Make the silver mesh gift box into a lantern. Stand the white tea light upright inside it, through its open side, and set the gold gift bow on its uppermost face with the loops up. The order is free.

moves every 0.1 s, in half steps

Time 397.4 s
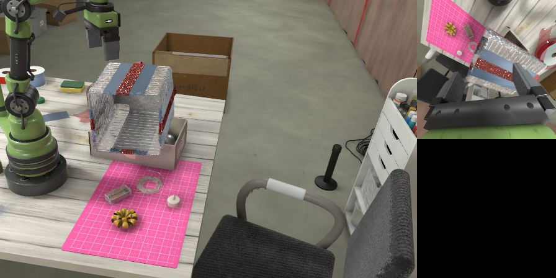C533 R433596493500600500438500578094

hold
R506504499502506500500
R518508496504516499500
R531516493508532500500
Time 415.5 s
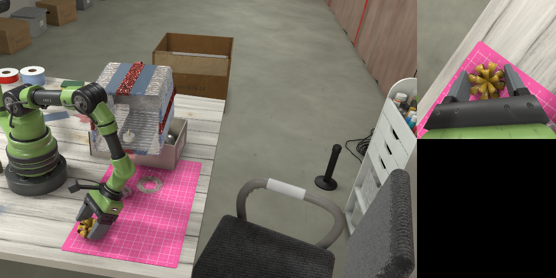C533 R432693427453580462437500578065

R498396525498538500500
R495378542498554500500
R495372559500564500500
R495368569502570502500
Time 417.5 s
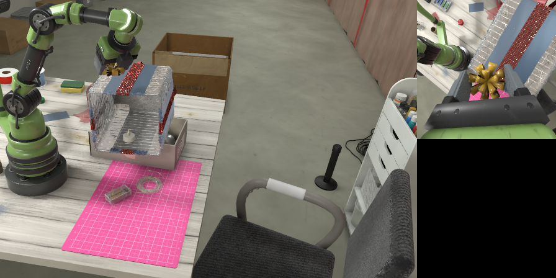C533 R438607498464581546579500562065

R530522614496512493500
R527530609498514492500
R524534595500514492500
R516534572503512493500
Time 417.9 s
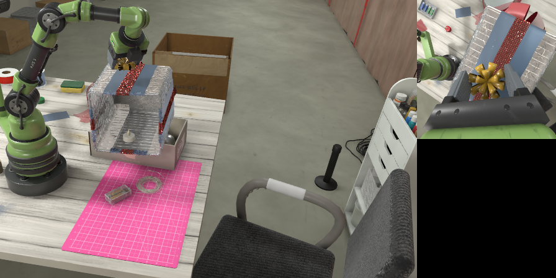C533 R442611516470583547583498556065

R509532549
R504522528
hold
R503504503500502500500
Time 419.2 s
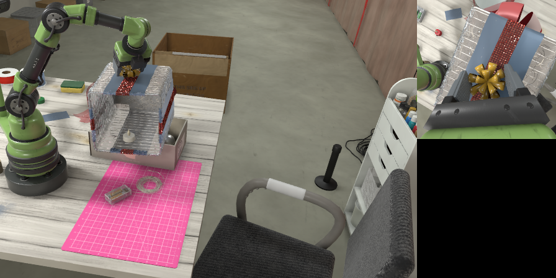C533 R444619522473583549585496553065

R500510500
hold
hold
hold
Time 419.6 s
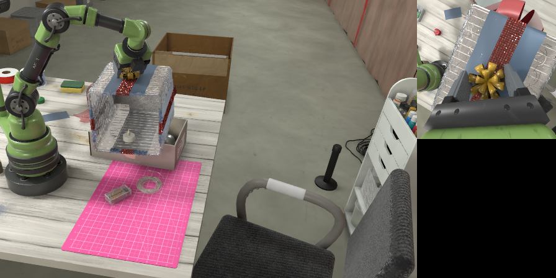C533 R444620522473583549585496553065

R500500500500500500526
hold
hold
hold
R500498500
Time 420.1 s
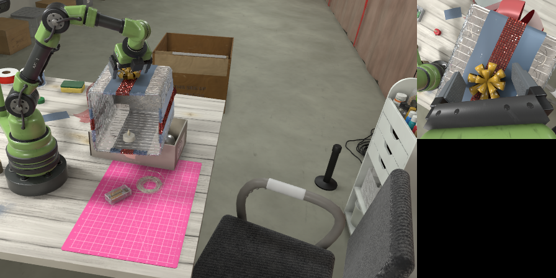C533 R444620522473583549585496553091

R502484498
R503466497500498500500
R506442492
R508426488
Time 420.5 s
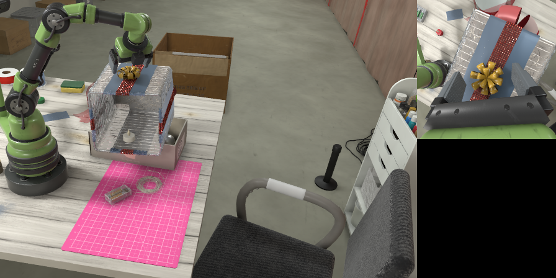C533 R445614522473583548584496554091

R509424484
R509430484
R507444486
R506458490500502500500
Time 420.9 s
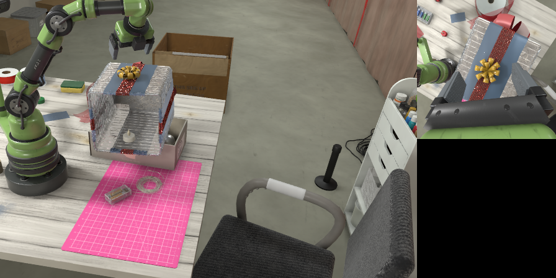C533 R446603519473583548584496554091

R505476495
hold
hold
hold
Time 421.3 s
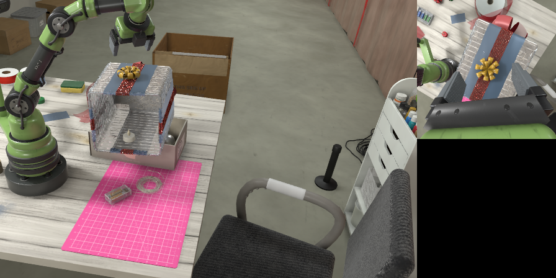C533 R446601518473583548585496553091

hold
hold
hold
hold
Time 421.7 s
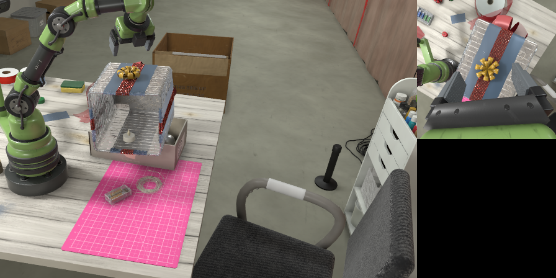C533 R446601518473583548585496553091

hold
hold
hold
hold
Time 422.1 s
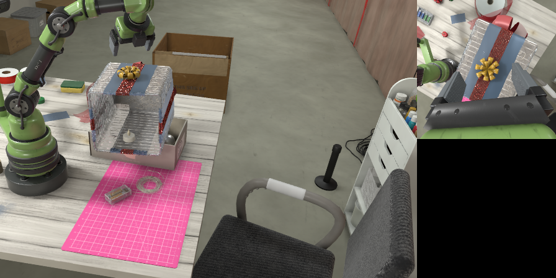C533 R446601519473583548585496553091

done
